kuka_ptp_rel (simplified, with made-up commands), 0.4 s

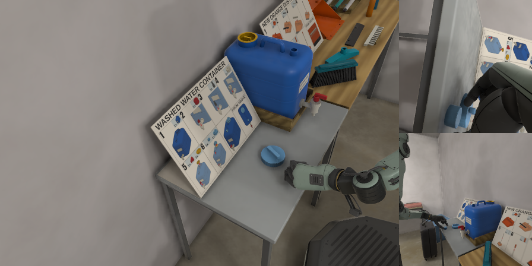R joints -74 -22 94 -68 -64 31, 347 174 30, 64 -50 -58, 62 79 0, 32, tips 19 21 149, 20 92 150, 8 52 89, -13 48 79. Torso joints 717. Camera -21 787 935, 59 -38 -71, -62 -77 -10

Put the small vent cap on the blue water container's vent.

PTP_REL {A1 0.02, A2 0.60, A3 -2.21, A4 -0.74, A5 0.62, A6 1.66}
GRIP(21.1)
SET_thumb({thumb_x 0.1, thumb_y 6.7, thumb_z 0.0})
SET_index({index_x 0.2, index_y -6.1, index_z -0.2})
